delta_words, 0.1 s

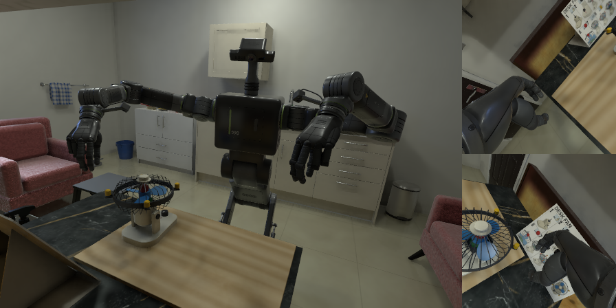R -410 259 700, 4 100 -5, 15 -6 -99, 49, tips 15 15 125, 23 79 125, 6 79 125, -10 40 66, -22 40 59. L 182 185 517, 0 100 0, 67 0 74, 36, tips 15 -21 125, 23 -72 125, 6 -72 126, -10 -40 66, -21 -39 59. Base. Camera 1267, 2 28 96, 100 -6 0

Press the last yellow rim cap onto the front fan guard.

R left 27 up 1 away 15 tipaway 0 open 1t500500500i500500500m500500500r500500500l500500500 L left 1 up 1 tipaway 0 close 1t500500500i500500500m500500500r500500500l500500500 B500500500
